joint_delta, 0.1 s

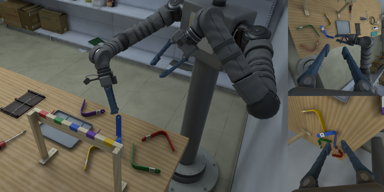R joints 55 24 -51 85 -135 98 -131, 595 -27 125, 6 52 -85, -52 -71 -47, 36. L joints 72 42 -40 132 -146 124 45, 473 117 381, 49 -37 -79, 7 -88 46, 46. Camera 1024 714 872, -50 -61 -61, -80 60 4

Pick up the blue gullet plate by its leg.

R498498500499498497501500 L500500500501500500500500
